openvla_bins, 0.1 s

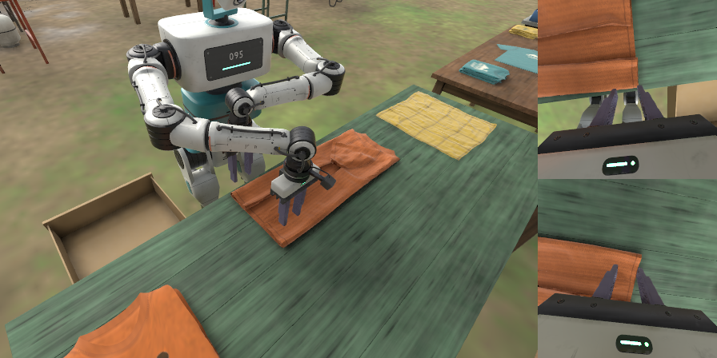R 60 104 803, -5 70 71, -74 45 -50, 44. L -91 -17 917, -5 71 71, -74 45 -50, 47. Base. Camera 1544, 4 -70 -71

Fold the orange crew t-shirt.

127 134 134 128 128 128 88 128 135 133 128 128 128 93 128 128 128
